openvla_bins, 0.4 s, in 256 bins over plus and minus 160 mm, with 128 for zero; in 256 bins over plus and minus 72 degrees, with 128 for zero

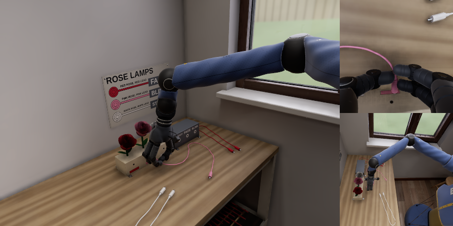R -49 210 954, -14 94 32, -70 13 -70, 0, tips 0 -15 159, 15 4 160, -15 12 161. Base. Camera 583, -6 -93 -37

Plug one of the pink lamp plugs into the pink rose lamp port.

121 126 138 127 132 129 0 128 128 128 128 128 128 128 128 128 128 128 128
